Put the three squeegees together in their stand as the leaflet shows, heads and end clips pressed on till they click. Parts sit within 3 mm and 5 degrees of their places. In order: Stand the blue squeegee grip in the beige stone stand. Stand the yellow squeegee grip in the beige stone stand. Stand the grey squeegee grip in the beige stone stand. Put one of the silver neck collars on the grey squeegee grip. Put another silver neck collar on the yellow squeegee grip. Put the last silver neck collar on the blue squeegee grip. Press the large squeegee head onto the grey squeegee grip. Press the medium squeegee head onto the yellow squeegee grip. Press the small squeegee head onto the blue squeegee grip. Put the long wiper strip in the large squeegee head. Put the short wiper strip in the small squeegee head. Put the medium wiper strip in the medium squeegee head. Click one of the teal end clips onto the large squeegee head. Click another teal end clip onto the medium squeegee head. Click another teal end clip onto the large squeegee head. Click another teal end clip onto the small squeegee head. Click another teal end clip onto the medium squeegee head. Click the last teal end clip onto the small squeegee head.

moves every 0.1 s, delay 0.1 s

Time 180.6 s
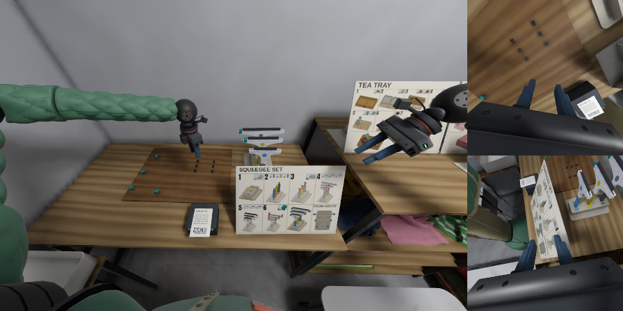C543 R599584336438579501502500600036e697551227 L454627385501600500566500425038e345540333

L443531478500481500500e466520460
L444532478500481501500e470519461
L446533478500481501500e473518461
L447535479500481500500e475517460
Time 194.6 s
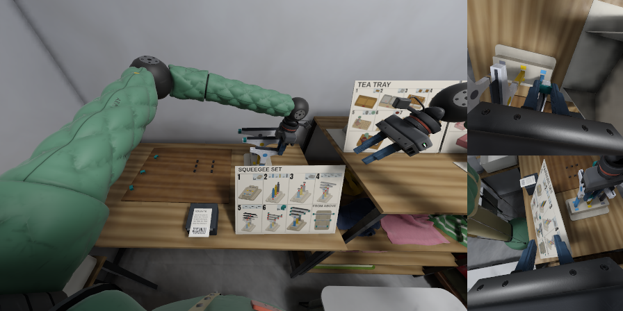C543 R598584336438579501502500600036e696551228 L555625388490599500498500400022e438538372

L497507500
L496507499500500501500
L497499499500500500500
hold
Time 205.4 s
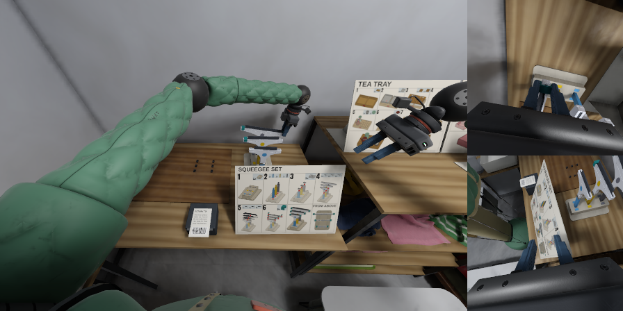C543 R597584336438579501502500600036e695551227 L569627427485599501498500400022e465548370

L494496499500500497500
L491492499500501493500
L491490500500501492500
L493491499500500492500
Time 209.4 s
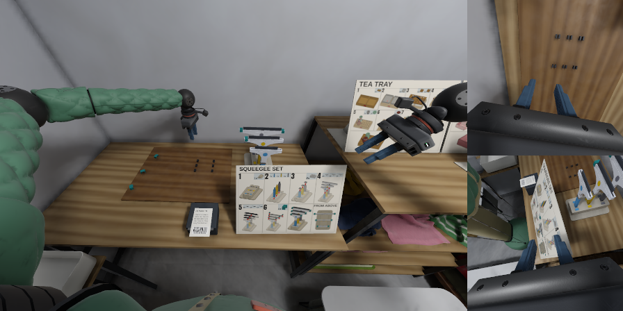C543 R599583336438579501502500600036e697551227 L442633430501600500481500402038e356548343

L434523500e478513481
L435524500500502500500e479511480
L435525500501503500500e481511481
L436526500501503500500e484512483
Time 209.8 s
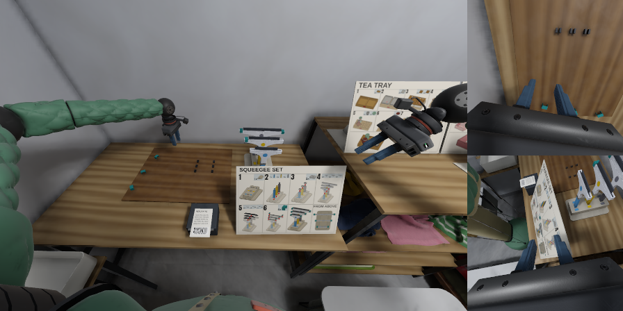C543 R599584336438579501502500600036e697551227 L415645430500600500477500403038e344554332

L438526500500502500500
L442528500500502500500
L450528500500502500500
L460525500500502500500e499510498
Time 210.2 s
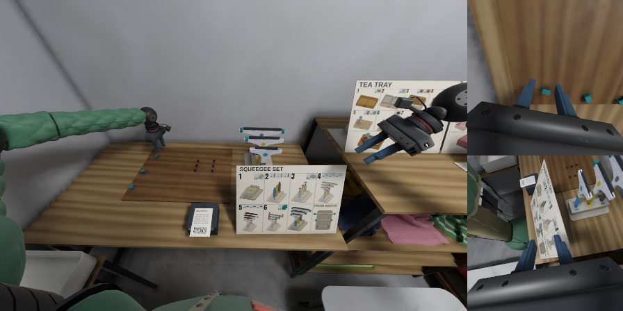C543 R599584336438579501502500600036e697551227 L389657431501600500473500404038e337558324

L473519500
L486513499
L495506499501500501500
L499501499
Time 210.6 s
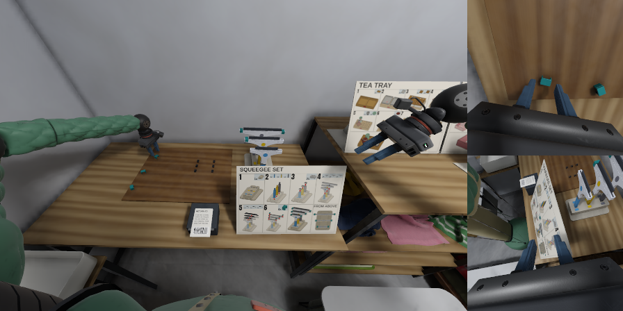C543 R599584336438579501502500600036e698551227 L379665431501600500472500404038e335562322

hold
hold
hold
hold
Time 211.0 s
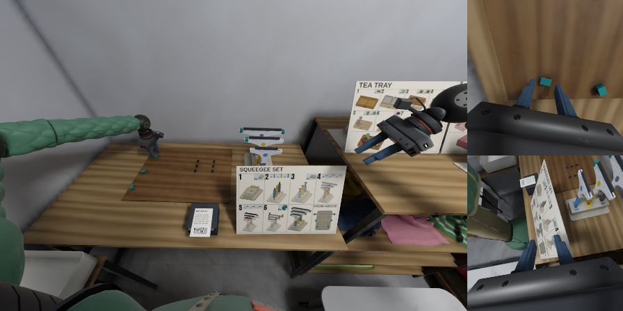C543 R599584336438579501502500600036e697551227 L379666431500600500472500404038e335562322

hold
L501499500
hold
hold
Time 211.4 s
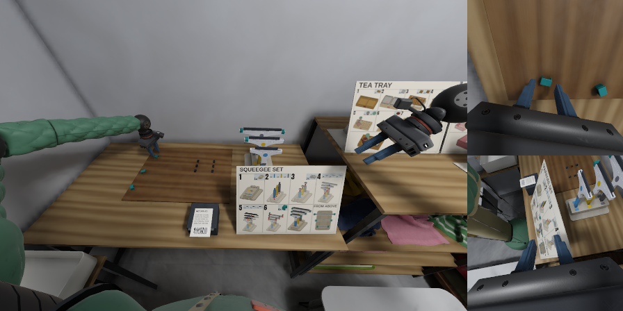C543 R599584336438579501502500600036e697551227 L380666431500600500472500404038e335562322

L500498499
hold
hold
L500501499
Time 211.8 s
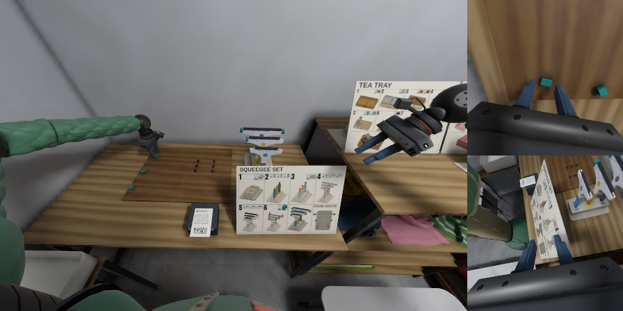C543 R599584336438579501502500600036e697551227 L380666431500600500472500404038e335562322

L500503499
L500507498500501500500
L500509498
L499511499500501500500
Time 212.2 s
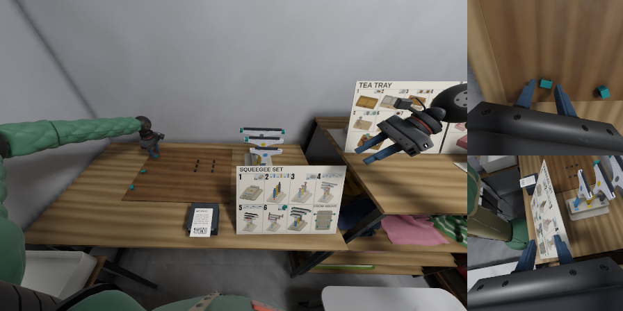C543 R599584336438579501502500600036e697551227 L379668431500600500471500404038e336563322

L499510499
L500508499500501500500
L500505499
hold
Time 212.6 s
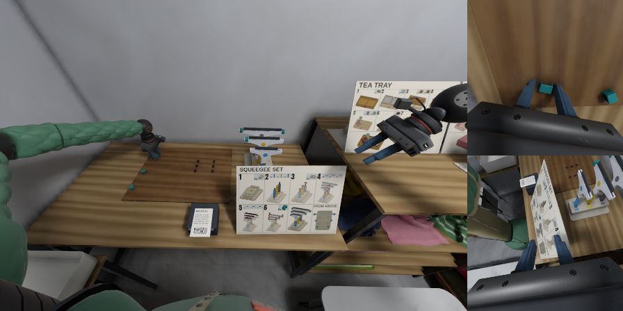C543 R599584336438579501502500600036e697551227 L380673431500600500470500405038e337565323

hold
L499498499
hold
hold
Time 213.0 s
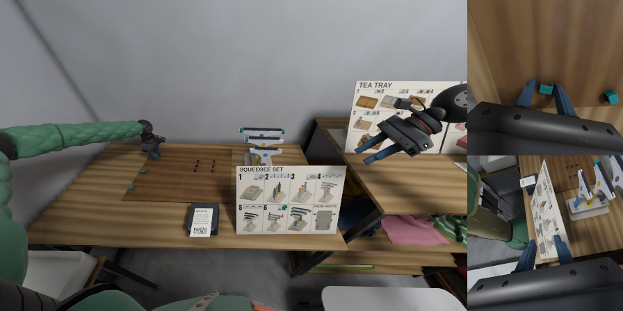C543 R599584336438579501502500600036e697551227 L379673431500600500470500405038e337566323

hold
L500498499500500500462
hold
hold
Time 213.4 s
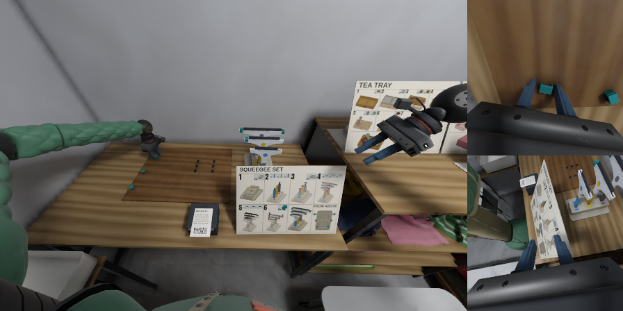C543 R599584336438579501502500600036e697551227 L379673431500600500470500405026e337566323

hold
L500496499
L501492498
L506486497
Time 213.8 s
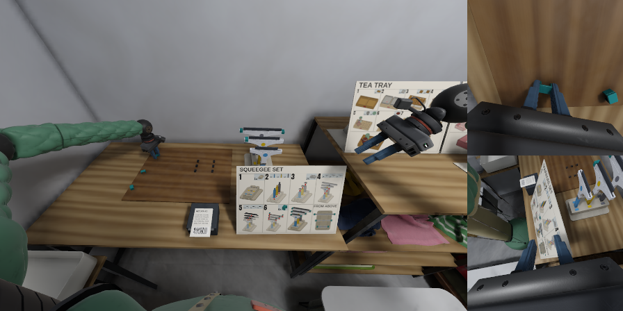C543 R599584336438579501502500600036e697551227 L379672431500600500470500405022e337566323

L514478495500499500500e502493503
L525472492e503489505
L537468489500498500500e505488507
L547468485500497500500e506489508
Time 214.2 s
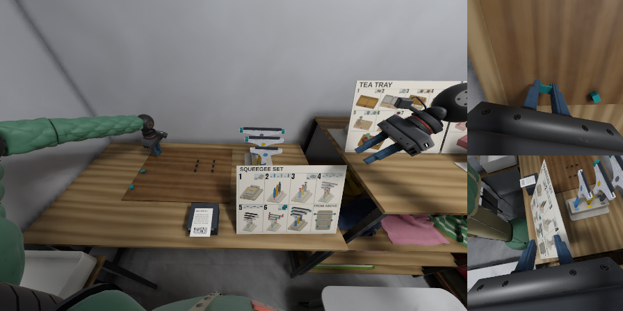C543 R599584336438579501502500600036e698551227 L387663429500600500471500404022e336561322

L553470483500497500500e510490513
L557473482500497500500e512493515
L558473483500496500500e515492519
L559474482499496500500e517494520
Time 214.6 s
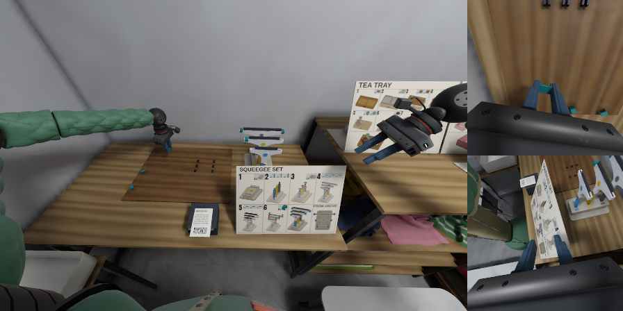C543 R599584336438579501502500600036e697551227 L410651422499600501476501403022e337556324

L559474482499497500500e520493522
L558475482500497500500e522491523
Re500499507 L558476482500497500500e525492525
L558476482500497500500e527492526
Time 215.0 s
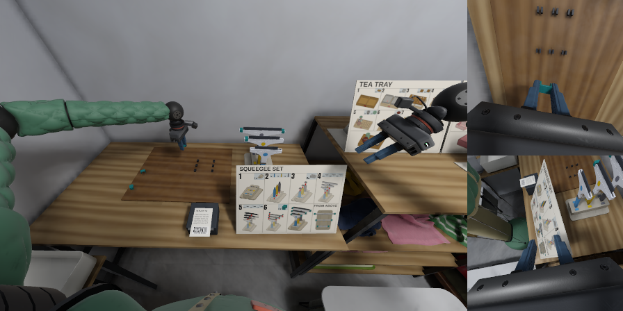C543 R599583336438579501502500600036e697550227 L436639414499600501481501402022e344551332

L558476482500497500500e531491528
L558479481499497500500e531493527
L558478482500497500500e535492528
L558478483500497500500e537492528
